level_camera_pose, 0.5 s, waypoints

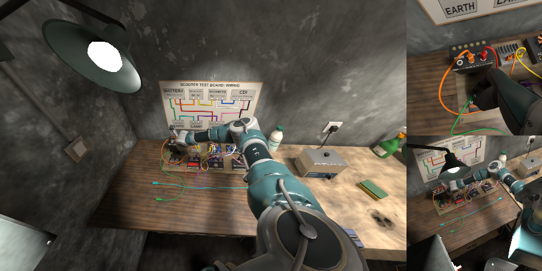R -191 653 557, -67 73 -13, 42 52 74, 0, tips 1 37 123, 17 50 125, 7 45 63, -10 43 56, -22 41 51. Base. Camera 718, 0 66 75, 100 0 0
R452663389433573487542552574000t500500500i500500500m500500500r500500500l500500500 B500500500

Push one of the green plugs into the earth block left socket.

R452665389433573487543552574000t515520495i502483493m500500501r500499500
